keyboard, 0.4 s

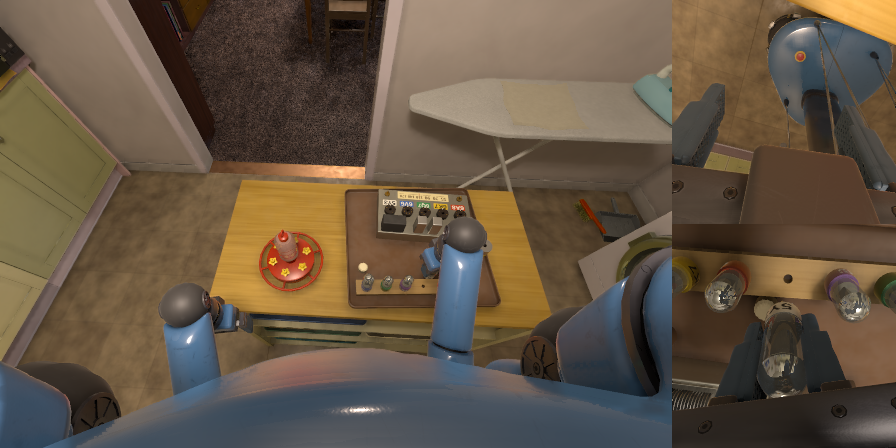R 259 723 279, 1 100 7, -96 3 -26, 30. L -261 719 126, 0 100 0, 100 0 10, 94. Base. Camera 836, 0 86 50, 100 0 0

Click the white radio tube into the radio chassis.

R> a3 r70 w66 i10 q43 l9 x28
